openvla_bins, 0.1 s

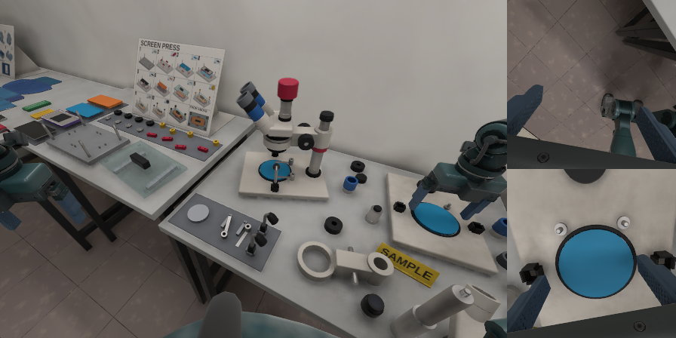R 454 98 523, 0 75 66, 96 18 -20, 103. L -403 98 415, 0 76 65, 99 -7 9, 110. Base. Camera 1233, 0 -76 -65

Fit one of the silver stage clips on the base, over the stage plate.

116 117 125 128 140 138 239 128 128 128 128 128 128 255 128 128 128
